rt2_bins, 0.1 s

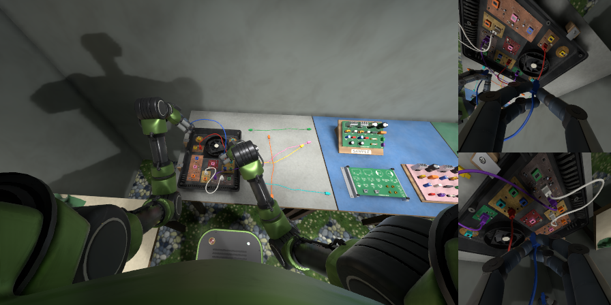R 476 56 147, 16 54 -83, -85 51 16, 0, tips 0 -11 147, 12 10 144, -12 -2 138. L 577 214 231, 17 -46 -87, 86 49 -9, 0, tips 0 10 146, 12 -11 144, -12 1 138. Base. Camera 102 5 802, 52 3 -85, 6 -100 0

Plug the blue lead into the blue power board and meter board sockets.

0 128 127 118 128 128 129 255 128 128 128 128 128 128 128 128 128 125 138 123 128 129 129 255 128 128 128 128 128 128 128 128 128 128 128 128
